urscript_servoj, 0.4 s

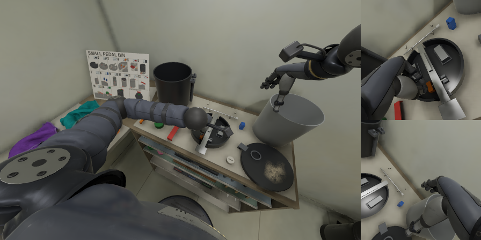R joints 107 43 -86 110 78 -77 52, 537 -114 282, 0 0 -100, 96 30 0, 96, tips 15 -12 123, 21 106 124, 4 106 125, -13 107 122, -28 104 102. L joints 62 33 -77 127 33 -97 80, 455 65 70, 0 0 -100, -100 5 0, 0, tips 15 -37 125, 16 -56 126, 6 -44 74, -10 -40 66, -21 -39 59. Torso joints 680. Base. Camera 121 31 546, 58 26 -78, 41 -91 0
servoj([1.8661, 0.7546, -1.4979, 1.9206, 1.3652, -1.3425, 0.9148]) # right
rq_move(0) # right
set_thumb([0.015, -0.012, 0.123]) # right
set_index([0.021, 0.106, 0.124]) # right
set_middle([0.004, 0.106, 0.125]) # right
set_ring([-0.013, 0.107, 0.122]) # right
set_little([-0.028, 0.104, 0.102]) # right
servoj([1.0863, 0.5809, -1.3384, 2.2126, 0.5710, -1.6866, 1.3911]) # left
rq_move(255) # left
set_thumb([0.015, -0.037, 0.125]) # left
set_index([0.016, -0.056, 0.126]) # left
set_middle([0.006, -0.044, 0.074]) # left
set_ring([-0.010, -0.040, 0.066]) # left
set_little([-0.021, -0.039, 0.059]) # left
set_torso([0.680])
set_base([0.000, 0.000, 0.0000])

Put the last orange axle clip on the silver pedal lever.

servoj([1.8684, 0.7516, -1.4972, 1.9201, 1.3664, -1.3453, 0.9166]) # right
servoj([1.0988, 0.7278, -1.2969, 2.2952, 0.6375, -1.6287, 1.3634]) # left
set_thumb([0.016, -0.037, 0.125]) # left
set_torso([0.679])
